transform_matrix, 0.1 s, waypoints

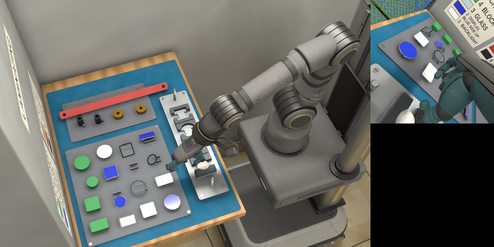R 416 85 864, 0 0 -100, 100 0 0, 28, tips 12 11 91, 13 67 92, 5 36 58. Base. Camera 614 655 1980, -18 -52 -83, -94 33 0
matrix: 0.000 1.000 -0.003 0.416 1.000 0.000 -0.003 0.085 -0.003 -0.003 -1.000 0.864; gripper: 0.028; thumb: 0.012 0.011 0.091; index: 0.013 0.067 0.092; middle: 0.005 0.036 0.058
base: 0.000 0.000 0.000

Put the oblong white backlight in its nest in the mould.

matrix: 0.000 1.000 0.001 0.475 1.000 0.000 0.000 0.084 0.000 0.001 -1.000 0.851; gripper: 0.031; thumb: 0.012 0.010 0.091; index: 0.013 0.069 0.092; middle: 0.005 0.037 0.061
base: 0.001 0.000 0.000
